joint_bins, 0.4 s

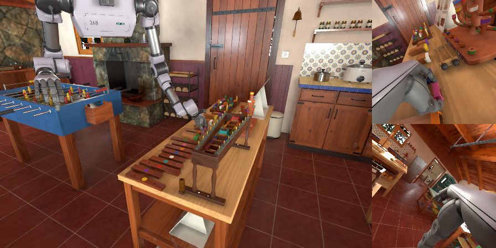R joints -43 5 139 0 -29 0, 330 -279 370, 50 -3 -87, 86 9 49, 96, tips 15 -12 123, 26 105 124, 5 106 125, -16 106 122, -40 102 103. L joints -13 12 59 -25 -62 150, 201 503 27, 21 13 -97, 62 -78 3, 23, tips 15 -20 124, 23 -74 126, 5 -43 74, -11 -40 66, -27 -37 59. Torso joints 711. Base. Camera 1176 -258 574, -78 50 -38, 54 84 -1

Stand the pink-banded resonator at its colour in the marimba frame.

128 128 128 128 128 128 255 128 128 128 128 128 128 128 128 128 128 128 128 128 128 128 128 128 127 127 129 129 50 128 125 128 127 132 128 128 128 128 128 128 128 128 128 128 128 128 128 128
